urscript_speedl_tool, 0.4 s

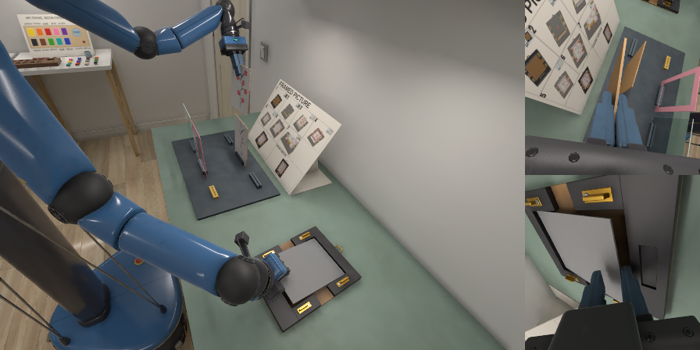R 72 580 295, 41 79 45, -69 59 -41, 24. L -69 308 957, 29 80 -53, -81 -9 -58, 6. Base. Camera 624, 4 65 76, 100 -5 0

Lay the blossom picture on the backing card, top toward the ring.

speedl(in_tool([-0.014, 0.009, -0.056, 0.02, -0.03, -0.01]), a=5) # right
rq_move(191) # right
speedl(in_tool([0.217, 0.013, 0.007, -0.24, 0.29, -0.54]), a=5) # left
rq_move(254) # left
set_base([0.000, 0.000, 0.000])
